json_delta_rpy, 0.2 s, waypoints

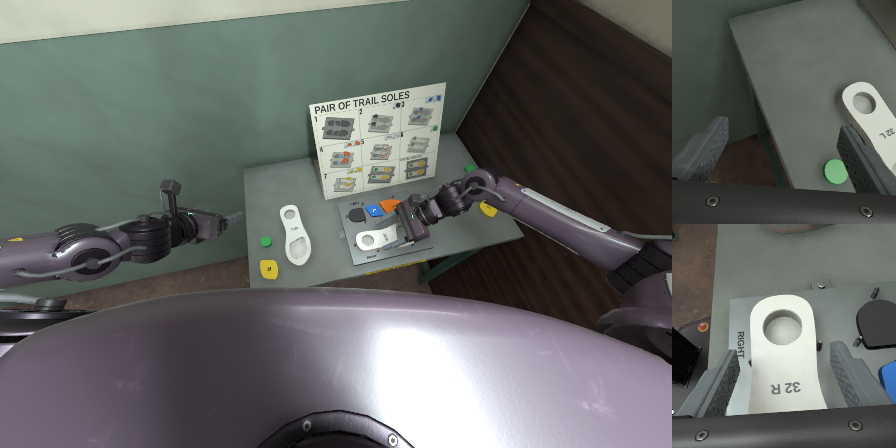R 398 -128 924, -17 72 -67, 97 23 0, 72. L 402 317 1016, 68 -13 -72, -18 -98 1, 86. Base. Camera 118 3 1533, 45 2 -89, 4 -100 0

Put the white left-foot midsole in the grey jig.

{"right": {"position": {"x": 3.0, "y": 24.4, "z": 17.7}, "rotation": {"roll": -2.0, "pitch": -0.1, "yaw": -7.0}, "grip": 0.66}, "left": {"position": {"x": -0.5, "y": 0.0, "z": 0.2}}, "base": {"forward": 0.0, "left": -0.2, "turn_left": 0.0}}
